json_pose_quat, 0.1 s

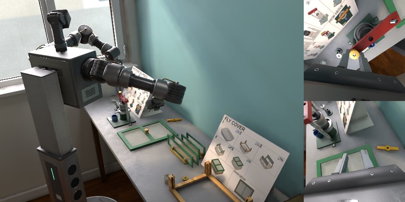R 477 -249 146, 39 55 -74, 82 -58 0, 40. L 516 69 199, 0 0 -100, -100 -10 0, 29. Base. Camera -925 -1329 1002, 72 56 -41, 58 -81 -7
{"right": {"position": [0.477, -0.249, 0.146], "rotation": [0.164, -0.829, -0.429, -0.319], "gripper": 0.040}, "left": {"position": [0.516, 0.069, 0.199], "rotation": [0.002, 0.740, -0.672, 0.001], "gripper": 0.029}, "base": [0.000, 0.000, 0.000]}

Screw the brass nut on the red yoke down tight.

{"left": {"rotation": [-0.002, 0.556, -0.831, 0.003], "gripper": 0.019}}
